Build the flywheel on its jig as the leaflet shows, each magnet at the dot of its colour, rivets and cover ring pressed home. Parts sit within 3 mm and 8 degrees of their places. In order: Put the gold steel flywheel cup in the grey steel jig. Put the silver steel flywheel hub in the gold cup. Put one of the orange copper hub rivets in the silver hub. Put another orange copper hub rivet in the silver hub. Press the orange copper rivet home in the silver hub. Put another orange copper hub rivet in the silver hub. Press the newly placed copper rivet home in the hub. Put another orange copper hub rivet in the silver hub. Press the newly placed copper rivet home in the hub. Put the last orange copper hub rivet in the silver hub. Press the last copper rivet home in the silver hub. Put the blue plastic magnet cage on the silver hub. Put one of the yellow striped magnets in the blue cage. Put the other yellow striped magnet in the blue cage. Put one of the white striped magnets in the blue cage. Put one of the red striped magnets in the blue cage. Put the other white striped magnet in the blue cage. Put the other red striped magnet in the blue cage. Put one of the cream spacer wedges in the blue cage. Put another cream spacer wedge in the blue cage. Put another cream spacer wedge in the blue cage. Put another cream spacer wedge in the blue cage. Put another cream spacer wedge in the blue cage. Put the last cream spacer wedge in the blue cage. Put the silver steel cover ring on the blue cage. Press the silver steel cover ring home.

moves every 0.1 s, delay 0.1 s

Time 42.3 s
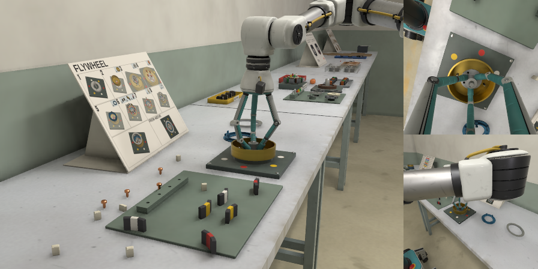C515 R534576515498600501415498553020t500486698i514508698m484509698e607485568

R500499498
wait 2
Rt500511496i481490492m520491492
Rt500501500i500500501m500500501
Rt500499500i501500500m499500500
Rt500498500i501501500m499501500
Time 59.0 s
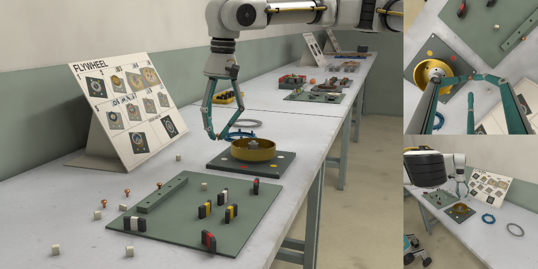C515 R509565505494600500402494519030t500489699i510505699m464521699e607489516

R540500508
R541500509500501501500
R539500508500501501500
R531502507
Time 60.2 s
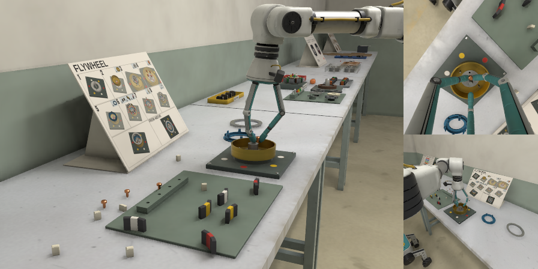C515 R535569512492600500403492522030t500489699i510505699m464521699e633496516

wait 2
R500502499
R500504498
R500507498
R500508498
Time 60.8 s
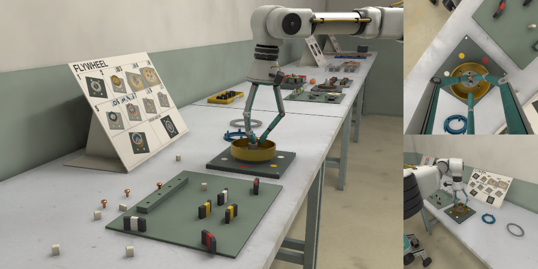C515 R535569512492600500403492522030t500489699i510505699m464521699e633497516

R500509499e501499500
R500509499
R500506499
R501504498
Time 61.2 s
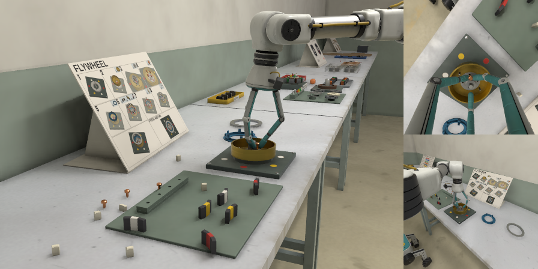C515 R535573512492600500403492522030t500489699i510505699m464521699e633496516

hold
hold
hold
hold
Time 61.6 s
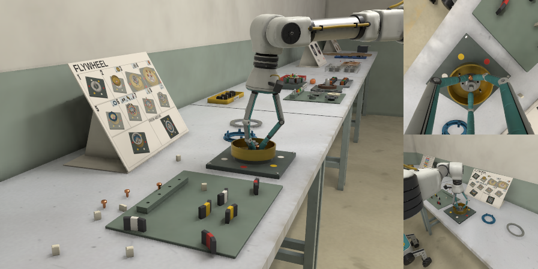C515 R535574512492600500403492522030t500489699i510505699m464521699e633497516

R500499499
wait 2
R500499499
R500500499
R500501500
R501502500
R501502499
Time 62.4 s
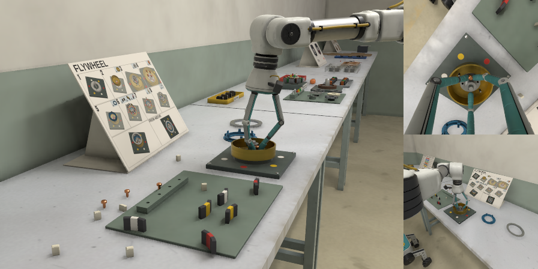C515 R535575512492600500403492522030t500489699i510505699m464521699e632497516

hold
R501500498
hold
hold
hold
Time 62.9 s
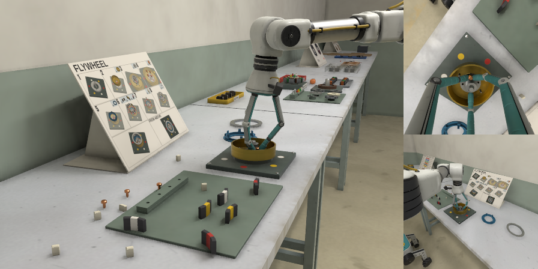C515 R535576512492600500403492522030t500489699i510505699m464521699e633497516

R500499499
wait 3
R500499498
R500500498
hold
hold
R501500499t500499500i500501500
hold
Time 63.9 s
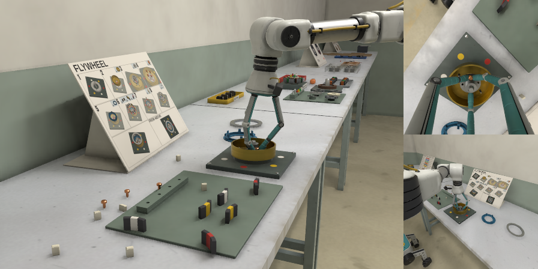C515 R535576512492600500403492522030t500490699i510505699m464521699e632497516

Rt500498501i499501501
Ri498499500
Ri497498500
Ri498496499
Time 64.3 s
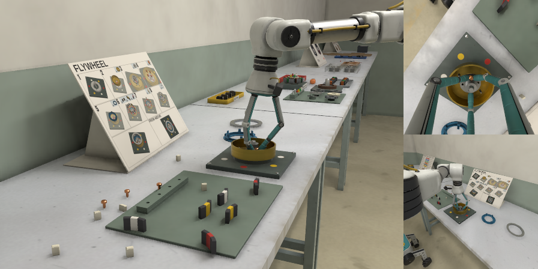C515 R535576512492600500403492522030t500490699i510507700m464521699e632497516

Rt500497501i498495498
Ri499495498
Rt500497501i500496498
Rt500497501i500497499
